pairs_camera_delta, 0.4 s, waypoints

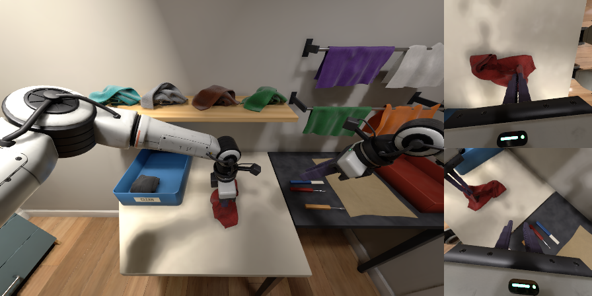R 289 88 499, -33 42 84, 79 -37 49, 30. L 9 201 548, -1 75 66, 8 66 -74, 4. Base. Head 0 38. Camera 576, 0 -79 -61

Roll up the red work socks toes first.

R: position x=+0 y=+0 z=+0 | L: position x=+0 y=-10 z=-1 rotation rx=+0.6 ry=+0.0 rz=+0.1 grip=-1
